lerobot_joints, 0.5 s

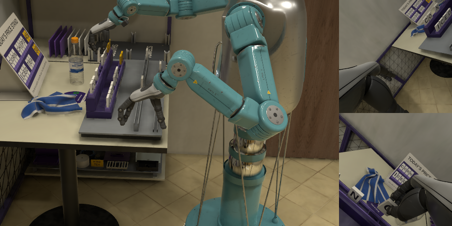R joints 75 18 -65 76 40 -70 41, 641 -75 975, 5 1 -100, 98 21 5, 3, tips 15 37 125, 24 55 126, 6 56 125. L joints -24 39 54 134 63 -87 -1, 304 465 974, 0 0 -100, -100 0 0, 96, tips 15 12 123, 21 -106 124, 4 -106 125. Torso joints 323. Base. Camera 1 1589 1599, 18 -87 -45, -97 -22 4
{"right_j1.pos": 74.6, "right_j2.pos": 18.5, "right_j3.pos": -65.3, "right_j4.pos": 76.3, "right_j5.pos": 39.7, "right_j6.pos": -69.7, "right_j7.pos": 41.3, "right_grip.pos": 4, "right_thumb_x.pos": 15.1, "right_thumb_y.pos": 36.9, "right_thumb_z.pos": 124.5, "right_index_x.pos": 24.0, "right_index_y.pos": 55.0, "right_index_z.pos": 125.7, "right_middle_x.pos": 6.4, "right_middle_y.pos": 55.6, "right_middle_z.pos": 124.8, "left_j1.pos": -24.3, "left_j2.pos": 38.9, "left_j3.pos": 54.0, "left_j4.pos": 133.7, "left_j5.pos": 62.8, "left_j6.pos": -87.1, "left_j7.pos": -1.2, "left_grip.pos": 100, "left_thumb_x.pos": 15.2, "left_thumb_y.pos": 11.9, "left_thumb_z.pos": 123.1, "left_index_x.pos": 21.2, "left_index_y.pos": -105.6, "left_index_z.pos": 124.3, "left_middle_x.pos": 4.1, "left_middle_y.pos": -106.2, "left_middle_z.pos": 125.3, "t1.pos": 323.0, "forward.pos": 0.0, "left.pos": 0.0, "turn_left.pos": 0.0}

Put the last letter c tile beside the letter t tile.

{"right_j1.pos": 70.8, "right_j2.pos": 16.7, "right_j3.pos": -68.7, "right_j4.pos": 72.6, "right_j5.pos": 34.9, "right_j6.pos": -65.7, "right_j7.pos": 44.7, "right_grip.pos": 0, "right_thumb_x.pos": 16.4, "right_thumb_y.pos": 48.0, "right_thumb_z.pos": 121.0, "right_index_x.pos": 22.4, "right_index_y.pos": 48.3, "right_index_z.pos": 123.1, "right_middle_x.pos": 6.4, "right_middle_y.pos": 51.0, "right_middle_z.pos": 123.1, "left_j1.pos": -24.3, "left_j2.pos": 38.9, "left_j3.pos": 54.0, "left_j4.pos": 133.6, "left_j5.pos": 62.8, "left_j6.pos": -87.0, "left_j7.pos": -1.3, "left_grip.pos": 100, "left_thumb_x.pos": 15.1, "left_thumb_y.pos": 11.9, "left_thumb_z.pos": 123.1, "left_index_x.pos": 21.2, "left_index_y.pos": -105.6, "left_index_z.pos": 124.3, "left_middle_x.pos": 4.1, "left_middle_y.pos": -106.1, "left_middle_z.pos": 125.3, "t1.pos": 323.2, "forward.pos": 0.0, "left.pos": 0.0, "turn_left.pos": 0.0}
